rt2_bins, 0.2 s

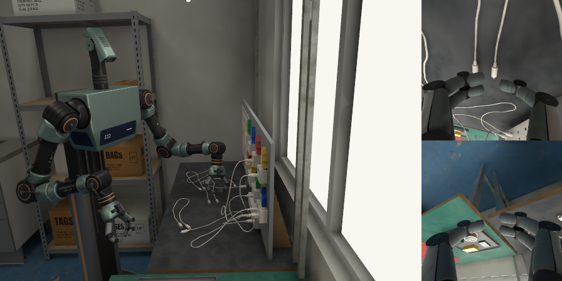R 334 -261 93, 37 0 -93, 0 100 0, 22, tips 0 -20 130, 12 19 130, -12 19 131. L 450 303 46, 7 -27 -96, 77 62 -12, 22, tips 0 20 129, 12 -19 131, -12 -19 130. Base. Camera 1075 -1014 740, -42 86 -27, 90 43 -3

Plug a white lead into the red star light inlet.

0 128 128 128 128 128 128 210 128 128 128 128 128 128 128 128 128 128 128 112 128 128 128 210 128 128 128 128 128 128 128 128 128 128 128 128
